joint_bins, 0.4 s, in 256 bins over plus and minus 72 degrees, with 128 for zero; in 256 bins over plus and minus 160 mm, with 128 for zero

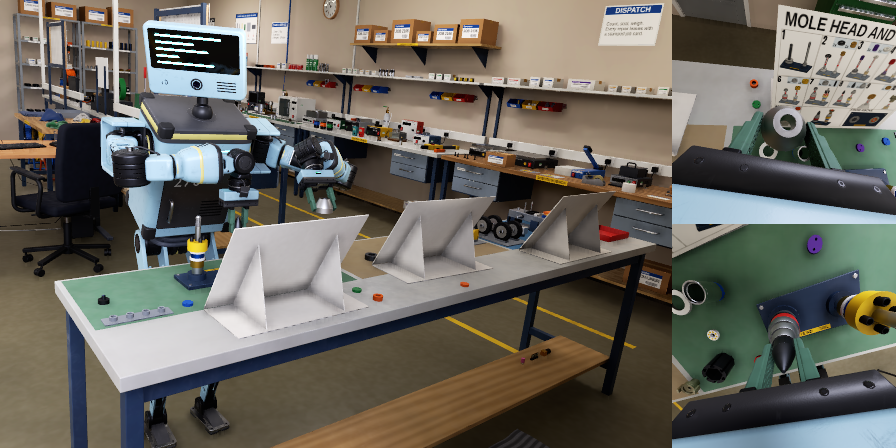R joints 111 17 -85 105 -91 94 91, 427 -16 975, 0 0 -100, -6 -100 0, 28. L joints 94 46 -58 118 -129 87 53, 570 199 1063, 67 -11 -74, -15 -99 0, 57. Torso joints 435. Base. Camera 1902 -775 1438, -77 59 -25, 59 80 9

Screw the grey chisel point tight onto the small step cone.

127 127 129 127 127 130 213 1 128 128 128 128 128 128 128 110 128 128 128 128
